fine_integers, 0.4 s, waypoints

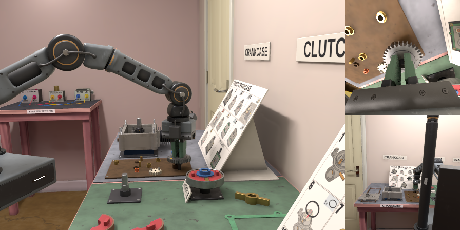R 533 351 57, 0 0 -100, 100 6 0, 11. Base. Camera 886 -582 354, -36 91 -17, 93 37 -2
53321,35105,5652,-21506,-22880,4,1125,0,0,0

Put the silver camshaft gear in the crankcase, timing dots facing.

53322,35118,6538,-21523,-22849,-10,573,0,0,0
